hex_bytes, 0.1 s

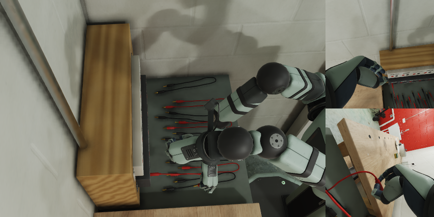R 137 1198 372, -34 94 -8, 21 0 -98, 1, tips 15 29 90, 15 47 92, 5 38 53, -8 36 47. L 33 776 356, -8 79 61, 90 -20 39, 9, tips 13 -29 105, 18 -50 105, 3 -50 105, -10 -51 102. Base. Camera 1363, -1 87 50, 100 1 0

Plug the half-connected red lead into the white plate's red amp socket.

7BB81D725880800940FFF800800800800800800800800800800800800800800800800800800E3C800800800800800800800800800800800800800800800
